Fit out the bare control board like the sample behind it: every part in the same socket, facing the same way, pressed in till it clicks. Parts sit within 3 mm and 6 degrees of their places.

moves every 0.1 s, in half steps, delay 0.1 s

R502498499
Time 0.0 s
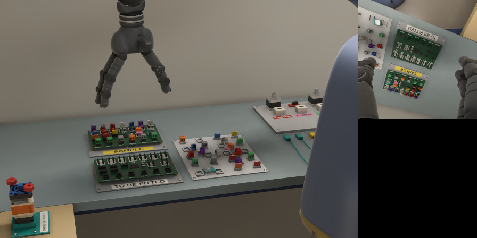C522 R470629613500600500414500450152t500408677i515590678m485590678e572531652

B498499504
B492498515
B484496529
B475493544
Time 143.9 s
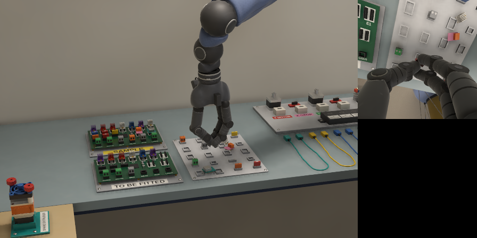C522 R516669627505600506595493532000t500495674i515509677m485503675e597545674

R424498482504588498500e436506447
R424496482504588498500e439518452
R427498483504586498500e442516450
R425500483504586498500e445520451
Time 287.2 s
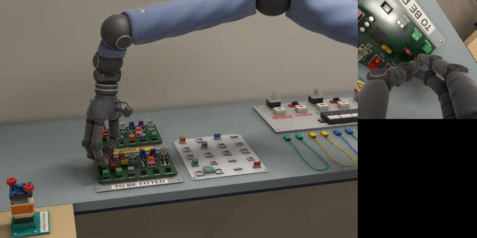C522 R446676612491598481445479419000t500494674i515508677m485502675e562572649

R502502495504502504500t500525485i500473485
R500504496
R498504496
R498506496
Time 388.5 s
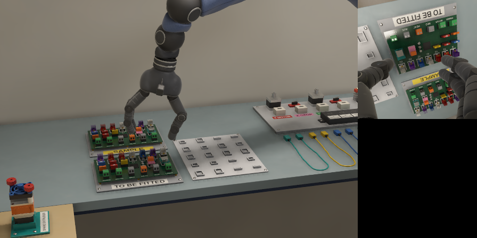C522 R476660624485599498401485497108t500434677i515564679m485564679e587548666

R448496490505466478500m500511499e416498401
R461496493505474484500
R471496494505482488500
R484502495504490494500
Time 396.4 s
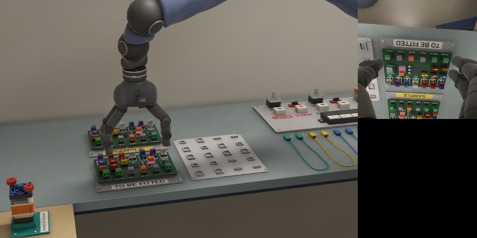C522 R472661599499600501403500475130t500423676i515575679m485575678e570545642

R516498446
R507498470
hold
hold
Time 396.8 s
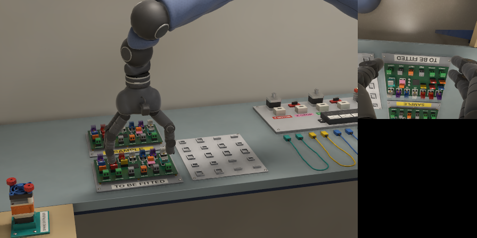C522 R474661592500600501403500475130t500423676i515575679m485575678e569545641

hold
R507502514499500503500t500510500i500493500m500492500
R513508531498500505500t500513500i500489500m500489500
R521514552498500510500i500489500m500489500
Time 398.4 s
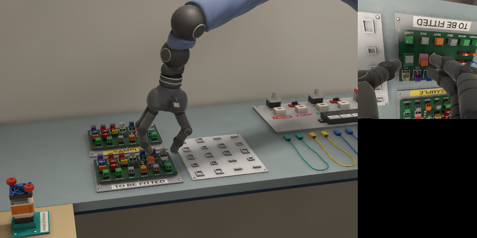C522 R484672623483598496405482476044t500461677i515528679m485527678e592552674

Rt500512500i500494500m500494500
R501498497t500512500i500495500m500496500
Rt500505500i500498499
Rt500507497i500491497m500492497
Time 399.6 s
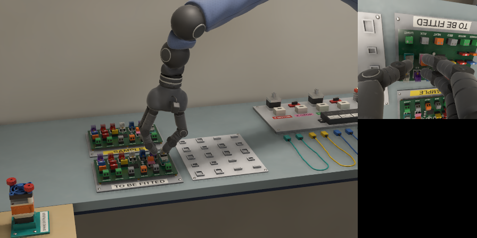C522 R484672623483598496405482476017t500479677i515518678m485519678e592552674

Ri500501500
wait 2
R499502498501500502500
R499506498
R499508498
R501508497
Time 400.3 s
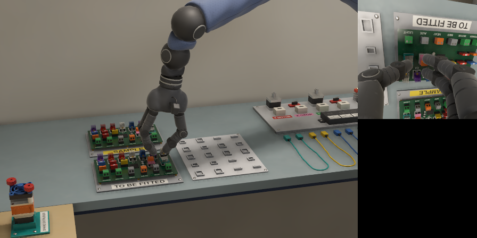C522 R484673623482598496405482476017t500479677i515519678m485519678e592553674

R501510497
R501510497
R504510498
R504512498
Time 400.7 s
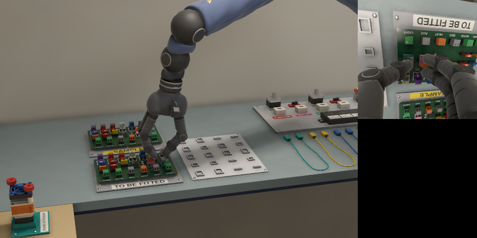C522 R484675623482598496405482476017t500480676i515519678m485519678e591554674

R504516498
R501518497
hold
Rt500496503
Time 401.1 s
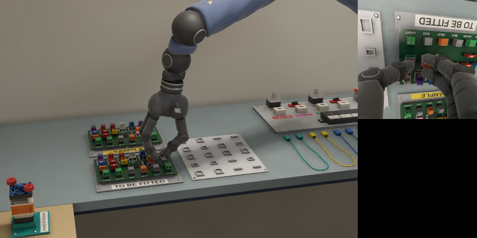C522 R485676623483598496405482476014t500482675i515519678m485519678e591555674

hold
Rt500495503
R499514498t500494503
R499504498e501502502
R498492496t500493504
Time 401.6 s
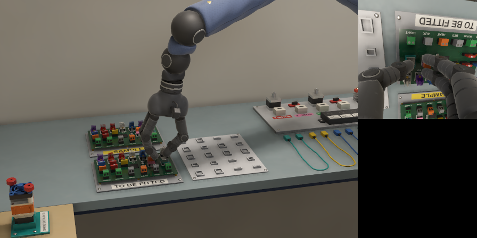C522 R485676623483598496405483476015t500482675i515519678m485519678e591554674

R501480497
R503468496
R502456495t500500499
R497448486502500499500t500500498i500503500m500503500
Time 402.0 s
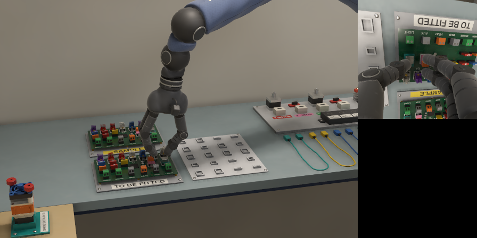C522 R485672623482598496405482476021t500476679i515519678m485519678e593551674

R488446466502500495500t500492498i500511500m500511500e480470463
R481448443502500490500t500483499i500519500m500519500e460468442
R471462418503500487500t500477500i500525500m500525500e438478419
R465480401504500485500t500474500i500527500m500527500e421490403
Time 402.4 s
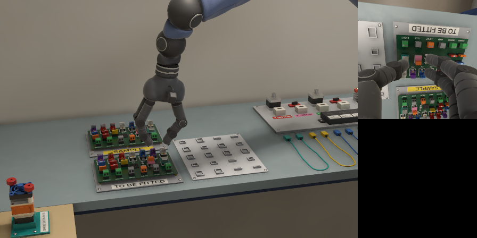C522 R482661615487599497404486475045t500465677i515532679m485532678e586544663

R466492403505500484500t500473500i500528500m500528500
R471496414505500487500t500473499i500528499m500528499
R479498435503500492500t500478499i500523499m500522499
R486500453502502495500i500514499
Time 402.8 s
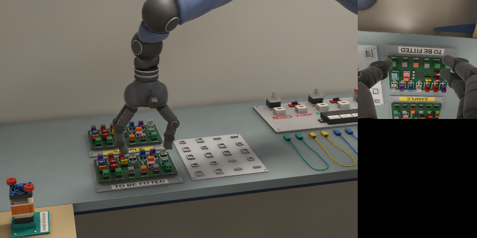C522 R475660597497600500403497475111t500432677i515566679m485566679e572544645

R494502474
R496504488
R499502498500498500500m500501500
R501500497
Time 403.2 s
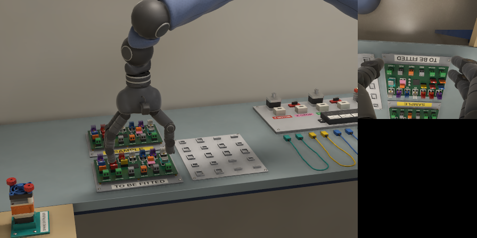C522 R474661592499600500403499476129t500423676i515575678m485575678e569545641

hold
hold
hold
hold
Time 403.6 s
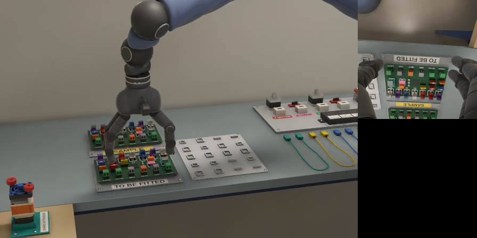C522 R474661592499600500403499475130t500423676i515575678m485575678e569545641

hold
hold
hold
hold
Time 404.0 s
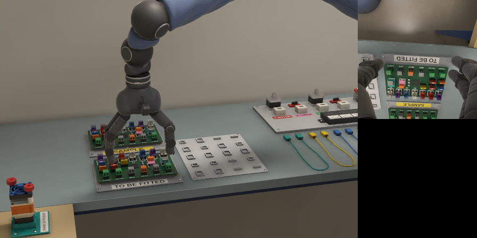C522 R474661592499600500403499475130t500423676i515575678m485575678e569545641

hold
hold
hold
hold
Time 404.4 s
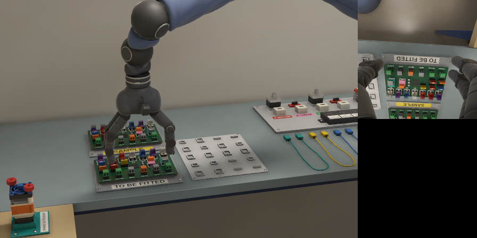C522 R474661592499600500403499475130t500423676i515575678m485575678e569545641

done
